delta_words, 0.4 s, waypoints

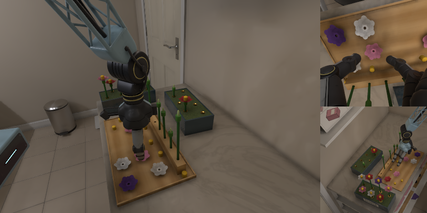R -88 408 437, 0 100 1, -10 -2 99, 61, tips 0 -43 176, 30 125 157, 0 41 178, -30 123 159. Camera 479, -3 51 86, 100 5 0

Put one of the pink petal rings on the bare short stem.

R right 1 down 33 away 1 tipaway 0 open 1t500500500i500500500m500500500r500503498
